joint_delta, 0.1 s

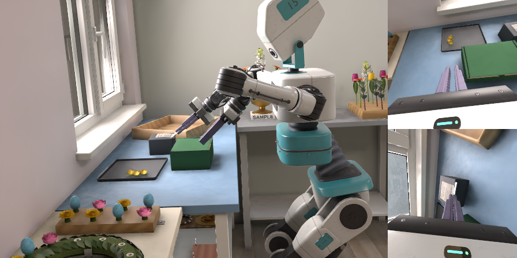R joints 108 67 -115 127 -142 59 -11, 561 -280 96, 80 0 -61, -61 0 -80, 0. L joints 113 29 -99 140 62 -93 113, 426 89 133, 72 1 -70, 1 -100 0, 13. Torso joints 209. Base. Camera 311 1850 543, 8 -98 -20, -100 -7 -7

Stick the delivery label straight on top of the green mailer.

R508502503502522505488499 L500500501500501500500500 B500500500
